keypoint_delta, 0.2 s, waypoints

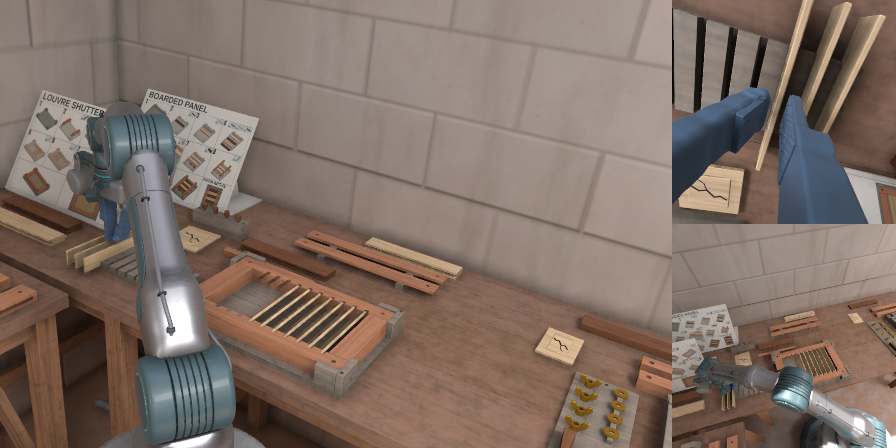R -453 695 1338, 0 100 2, -86 -1 50, 14. Base. Camera 761, 4 42 91, 99 -10 0

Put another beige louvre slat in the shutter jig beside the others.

R501505501500499498500499498 B500500500
